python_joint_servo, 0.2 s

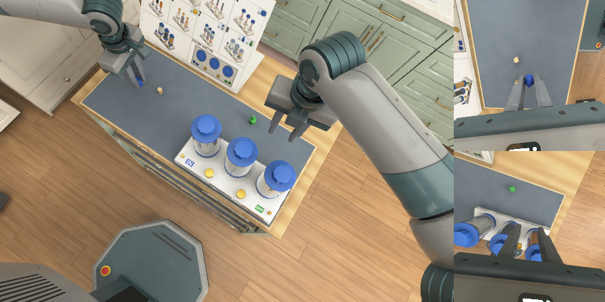R joints 102 31 -97 95 100 -88 54, 631 -148 220, -1 0 -100, 16 -99 0, 40. L joints 93 50 -103 107 88 -79 -23, 587 294 94, 1 1 -100, -98 -18 -1, 21. Torso joints 796. Base. Camera 350 -139 785, 28 13 -95, 55 -83 5
right.servo_j([1.776, 0.545, -1.694, 1.656, 1.749, -1.542, 0.935])
right.gripper.move(0.040)
left.servo_j([1.626, 0.874, -1.803, 1.863, 1.532, -1.377, -0.403])
left.gripper.move(0.021)
torso.move(0.796)
base.move(0.000, 0.000, 0.000)

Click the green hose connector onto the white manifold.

right.servo_j([1.722, 0.390, -1.709, 1.464, 1.716, -1.506, 0.844])
left.servo_j([1.627, 0.782, -1.778, 1.969, 1.539, -1.401, 0.047])
left.gripper.move(0.000)
